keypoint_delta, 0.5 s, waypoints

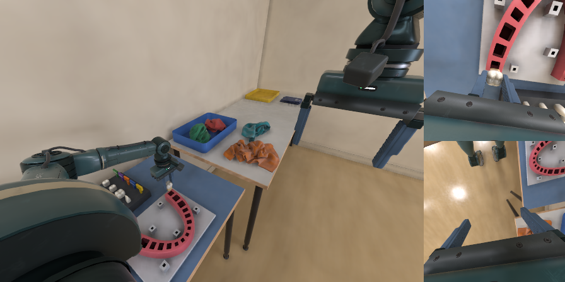R 219 153 230, 0 100 0, -82 0 58, 110. L -200 538 504, 0 100 0, -62 0 -78, 32. Base. Camera 646, 0 52 85, 100 0 0

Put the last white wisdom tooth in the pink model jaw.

R500500500 L506522494503501505497501497 B500500500
